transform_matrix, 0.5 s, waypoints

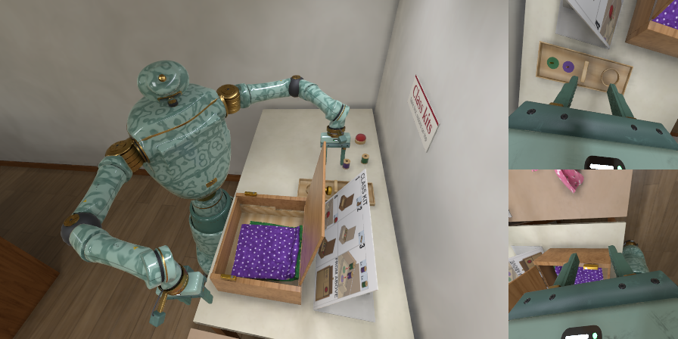R 595 -315 238, 11 10 -99, -69 -71 -15, 55. L 518 396 190, 17 -22 -96, -79 -61 0, 55. Base. Camera 945 -284 959, -59 39 -70, 66 74 -14
right matrix: 0.719 -0.686 0.111 0.595 -0.695 -0.712 0.100 -0.315 0.011 -0.149 -0.989 0.238; gripper: 0.055
left matrix: 0.588 -0.791 0.172 0.518 -0.758 -0.612 -0.224 0.396 0.283 0.001 -0.959 0.190; gripper: 0.055
base: 0.000 0.000 0.000

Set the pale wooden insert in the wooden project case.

right matrix: 0.719 -0.686 0.111 0.594 -0.695 -0.712 0.101 -0.316 0.010 -0.150 -0.989 0.238
left matrix: 0.587 -0.790 0.173 0.518 -0.758 -0.613 -0.223 0.395 0.283 0.000 -0.959 0.190
base: 0.004 0.028 -0.038
